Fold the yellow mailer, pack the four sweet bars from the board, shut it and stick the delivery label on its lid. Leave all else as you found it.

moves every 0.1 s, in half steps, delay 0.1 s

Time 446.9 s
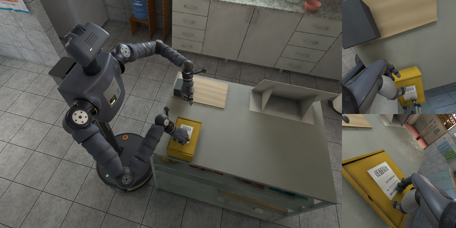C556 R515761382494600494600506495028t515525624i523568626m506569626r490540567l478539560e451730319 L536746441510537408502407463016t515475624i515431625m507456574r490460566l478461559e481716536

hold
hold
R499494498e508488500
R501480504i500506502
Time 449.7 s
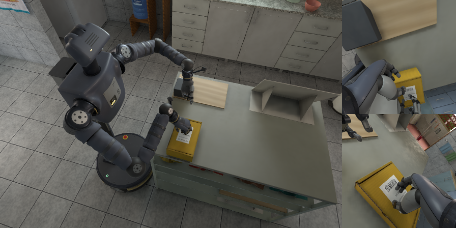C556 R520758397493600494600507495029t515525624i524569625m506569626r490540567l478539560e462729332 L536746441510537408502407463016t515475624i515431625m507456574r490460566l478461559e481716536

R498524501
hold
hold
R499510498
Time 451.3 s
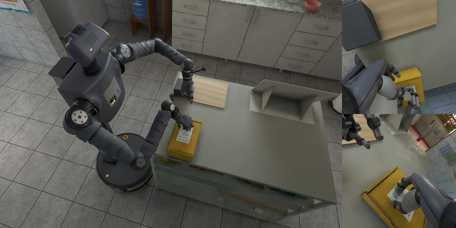C556 R523761404494600494600505495028t515525624i524567625m506569626r490540567l478539560e464731338 L536746441510537408502407463016t515475624i515431625m507456574r490460566l478461559e481716536

Rm500500499
hold
R497508497t500495501i500508501m500505500
R497492497t500487500i500518500m500513500
R499474496t500485500i500524500m500515500e512482498
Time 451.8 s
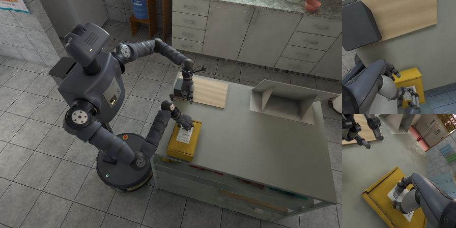C556 R522760404493600494600506495039t515520625i524574626m506574625r490540567l478539560e464730338 L536746441510537408502407463016t515475624i515431625m507456574r490460566l478461559e481716536

R500464492i500516499
R497466482i500502500
R493472464i500496500
R492472444i500495500
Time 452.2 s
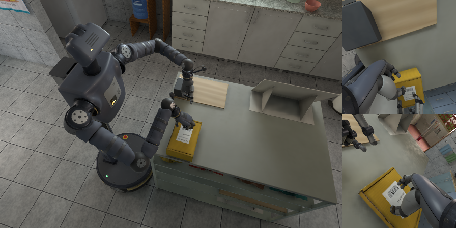C556 R522754401493600494600507495061t515510624i524588625m507584625r490540567l478539560e466727337 L536746441510537408502407463016t515475624i515431625m507456574r490460566l478461559e481716536

R490472424
R490472411i500499500
R489478407
R490486405e452482431
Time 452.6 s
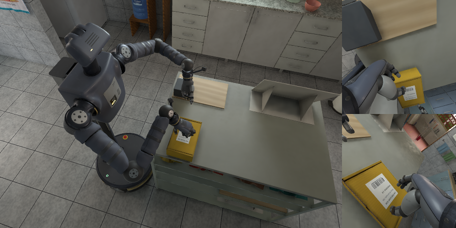C556 R520747381493600494600506495060t515509624i524584625m507584625r490540567l478539560e457724321 L536746441510537408502407463016t515475624i515431625m507456574r490460566l478461559e481716536

R492490402e446480433
R491492400e442482438
R490494403e442484444
R493494408e443484450
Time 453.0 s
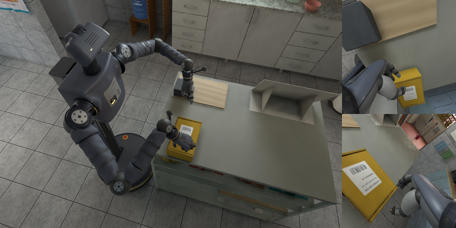C556 R518746360493600494600507495060t515509624i524584625m507584625r490540567l478539560e445720307 L536746441510537408502407463016t515475624i515431625m507456574r490460566l478461559e481715537

R495496420e453484462
R496496437
R496498466
R498498488
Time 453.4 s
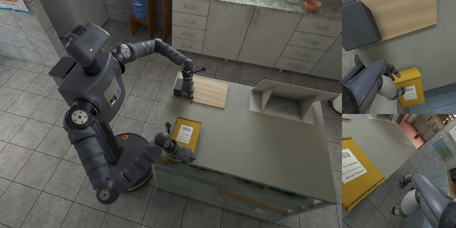C556 R517745346493600494600507495060t515509624i524584625m507584625r490540567l478539560e437718301 L536746441510537408502407463016t515475624i515431625m507456574r490460566l478461559e481716536

R500500500
hold
hold
hold
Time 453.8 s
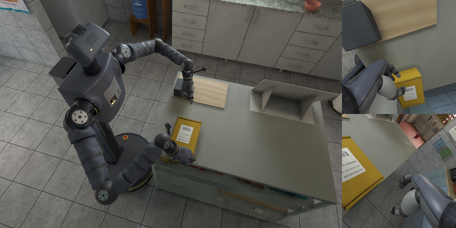C556 R517745346493600494600507495060t515509624i524584625m507584625r490540567l478539560e436718300 L536746441510537408502407463016t515475624i515431625m507456574r490460566l478461559e481716536

hold
hold
hold
hold
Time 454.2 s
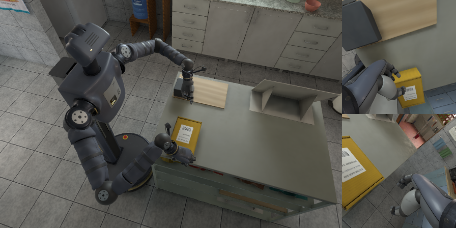C556 R517745346493600494600507495060t515509624i524584625m507584625r490540567l478539560e436718300 L536746441510537408502407463016t515475624i515431625m507456574r490460566l478461559e481716536

hold
hold
hold
hold
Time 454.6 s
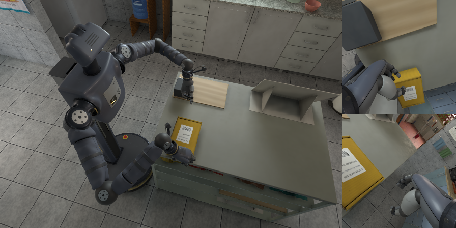C556 R517745346493600494600507495060t515509624i524584625m507584625r490540567l478539560e436718300 L536746441510537408502407463016t515475624i515431625m507456574r490460566l478461559e481716536

done
